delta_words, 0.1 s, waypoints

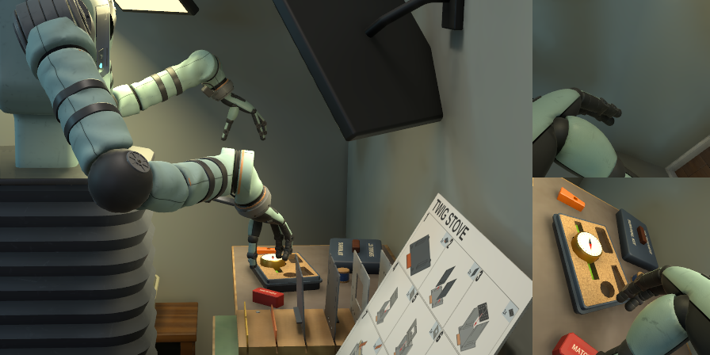R 6 487 1538, 0 100 -1, 67 1 74, 62, tips 13 2 105, 18 76 105, 3 77 106. L -56 380 2214, 0 100 0, -99 0 -14, 81, tips 13 10 103, 18 -89 104, 3 -89 105. Camera 568, 0 21 98, 100 -1 0

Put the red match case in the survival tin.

R left 1 down 14 near 18 ccw 5 open 1t500500500i500500500m500500500 L away 1 cw 1
